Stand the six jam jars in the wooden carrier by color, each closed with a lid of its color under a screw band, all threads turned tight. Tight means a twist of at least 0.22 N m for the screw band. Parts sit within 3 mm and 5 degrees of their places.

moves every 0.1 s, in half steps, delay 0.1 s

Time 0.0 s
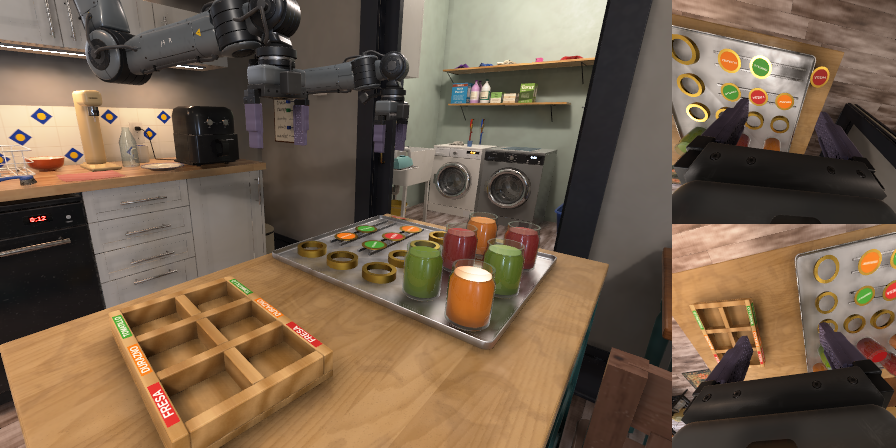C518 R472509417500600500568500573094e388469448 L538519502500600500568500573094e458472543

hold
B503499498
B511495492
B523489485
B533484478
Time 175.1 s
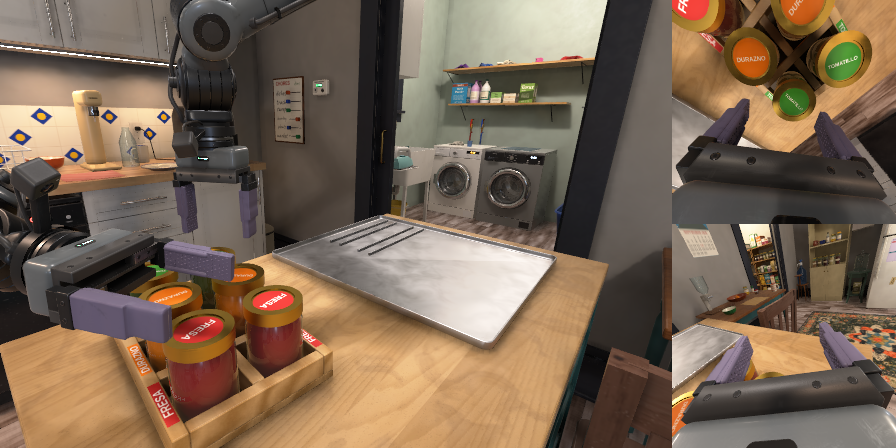C518 R468531321598510480480500402094e348468356 L456537382500600499403500522094e521431398

R479440503 L567458494
R483446504 L561466495
R487460503 L549474496
R491476502 L535482499
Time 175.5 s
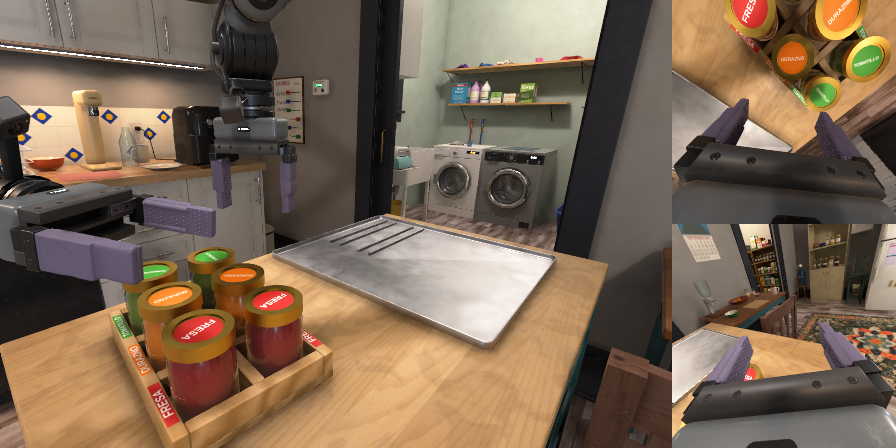C518 R463519322597510480480500402094e338462353 L470529381500600500403500522094e532422403

R497488503 L519492499
hold
hold
hold
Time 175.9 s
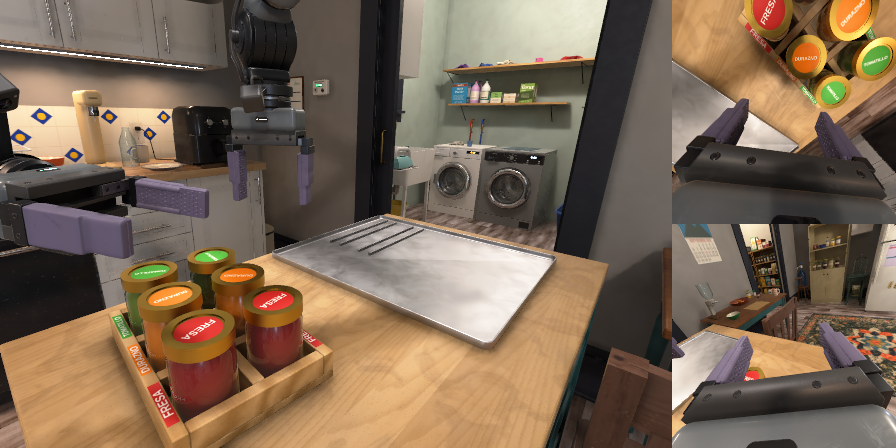C518 R463517322598510480480500402094e337462353 L474527380500600500403500522094e533421405

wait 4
L500498500
hold
L500500500
hold
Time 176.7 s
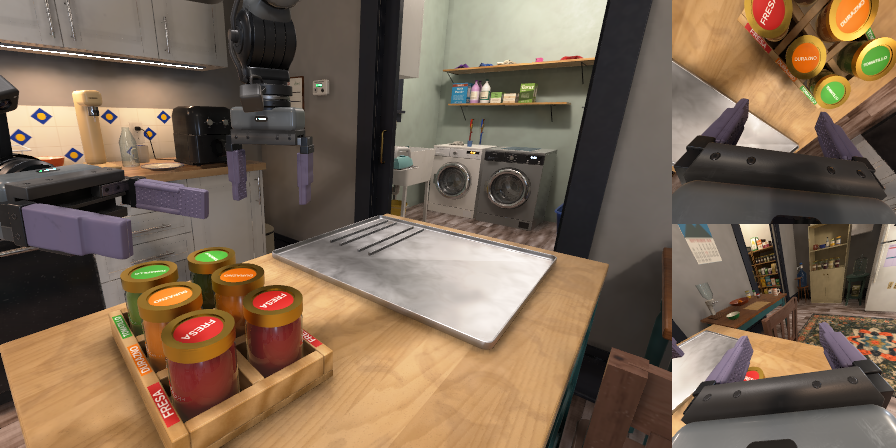C518 R463517322598510480480500402094e337462353 L474527380500600500403500522094e533421404

hold
hold
hold
hold
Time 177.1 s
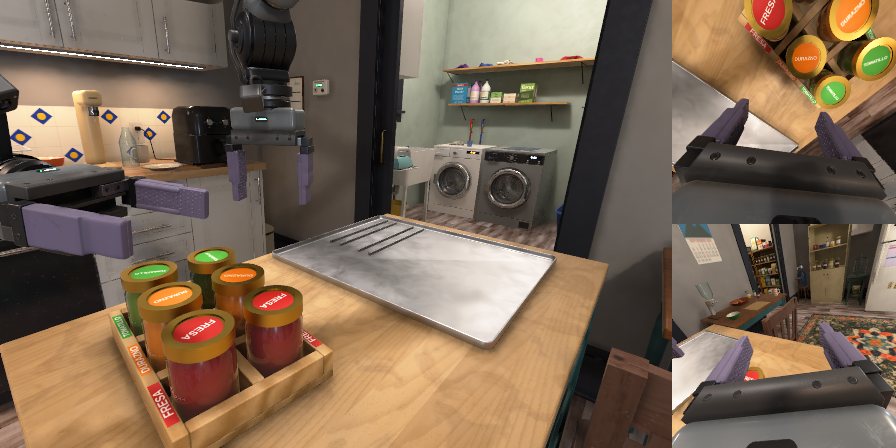C518 R463517322598510480480500402094e337462353 L474527380500600500403500522094e533421404

done
